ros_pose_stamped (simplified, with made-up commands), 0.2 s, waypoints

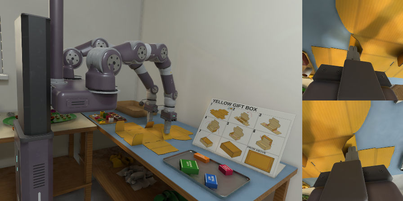R 530 -96 49, 0 0 -100, -11 -99 0, 0. L 552 97 51, 1 0 -100, -10 -99 -1, 0. Base. Camera -280 -881 435, 64 75 -18, 77 -63 9
right_pose: {position: {x: 0.5300, y: -0.0959, z: 0.0494}, orientation: {x: 0.999, y: -0.053, z: 0.000, w: 0.002}}
right_gripper: {position: 0.0000}
left_pose: {position: {x: 0.5523, y: 0.0971, z: 0.0508}, orientation: {x: -0.999, y: 0.052, z: -0.003, w: 0.002}}
left_gripper: {position: 0.0000}
base: {forward: 0.0000, left: 0.0000, turn_left: 0.000}

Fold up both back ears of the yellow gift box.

right_pose: {position: {x: 0.5309, y: -0.0818, z: 0.0263}, orientation: {x: 0.999, y: -0.053, z: 0.001, w: -0.001}}
right_gripper: {position: 0.0050}
left_pose: {position: {x: 0.5505, y: 0.0817, z: 0.0277}, orientation: {x: -0.999, y: 0.052, z: -0.003, w: 0.000}}
left_gripper: {position: 0.0050}
